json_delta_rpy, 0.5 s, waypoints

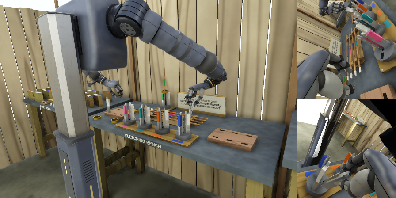R 440 -241 937, -38 11 -92, -65 67 35, 6, tips 15 35 124, 23 56 125, 7 56 126, -10 42 56, -22 41 51. L 364 307 938, 42 -12 -90, -25 94 -23, 22, tips 15 -29 124, 24 -66 125, 6 -65 125, -10 -40 66, -21 -39 59. Base. Camera -420 -744 1221, 70 67 -24, 68 -73 -6

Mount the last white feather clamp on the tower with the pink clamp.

{"right": {"position": {"x": -17.3, "y": 34.3, "z": -18.8}, "rotation": {"roll": 0.9, "pitch": 3.1, "yaw": 19.5}, "grip": 0.00, "thumb": {"thumb_x": 2.8, "thumb_y": 24.0, "thumb_z": -9.8}, "index": {"index_x": -2.1, "index_y": -11.1, "index_z": -4.3}, "middle": {"middle_x": -1.7, "middle_y": -12.8, "middle_z": -6.3}, "ring": {"ring_x": -0.1, "ring_y": -0.2, "ring_z": 0.5}, "little": {"little_x": 0.3, "little_y": 0.0, "little_z": -0.1}}, "left": {"position": {"x": 5.0, "y": 58.3, "z": -1.4}, "rotation": {"roll": 11.1, "pitch": -9.3, "yaw": -37.1}, "thumb": {"thumb_x": -0.4, "thumb_y": 0.2, "thumb_z": 0.0}, "index": {"index_x": 0.0, "index_y": 0.8, "index_z": 0.0}, "ring": {"ring_x": -0.1, "ring_y": 0.0, "ring_z": -0.5}, "little": {"little_x": 0.2, "little_y": 0.0, "little_z": -0.2}}}
